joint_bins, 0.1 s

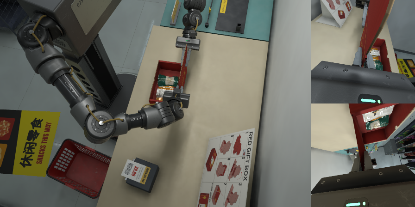R joints 73 28 -98 79 -38 33 41, 521 -48 165, -23 79 -57, -96 -28 0, 8. L joints 60 46 -98 107 -10 2 56, 483 83 163, 22 -86 -47, -97 -25 -1, 10. Torso joints 874. Base. Camera 776 -540 1288, -26 31 -91, 88 47 -9

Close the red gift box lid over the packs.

128 128 128 128 128 128 128 1 128 128 128 128 128 128 128 0 128 128 128 128
